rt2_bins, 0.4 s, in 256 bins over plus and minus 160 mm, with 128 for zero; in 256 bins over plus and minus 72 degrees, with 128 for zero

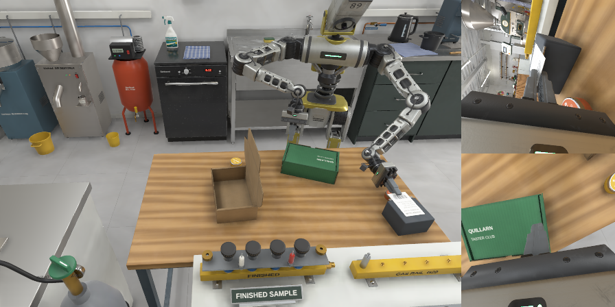R 439 -131 153, 36 -1 -93, 0 -100 0, 0. L 607 308 77, 90 41 -15, -14 -7 -99, 6. Base. Camera 1552 -125 883, -77 -20 -61, -26 97 1

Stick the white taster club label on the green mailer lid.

0 142 128 133 128 136 126 252 109 120 134 128 128 128 255 128 128 128
